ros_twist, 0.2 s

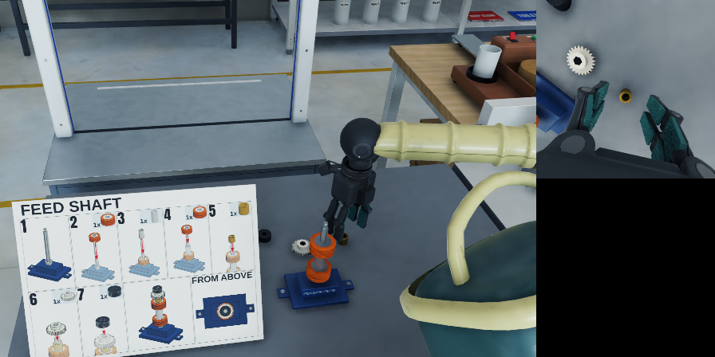R 589 -397 59, 1 0 -100, 1 -100 0, 64. Base. Camera 42 306 850, 60 -51 -61, -62 -78 4

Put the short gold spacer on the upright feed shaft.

twist: {linear: {x: 0.000, y: 0.000, z: -0.042}, angular: {x: 0.00, y: 0.00, z: -0.04}}
gripper: {position: 0.039}
cmd_vel: {linear: {x: 0.000, y: 0.000}, angular: {z: 0.00}}
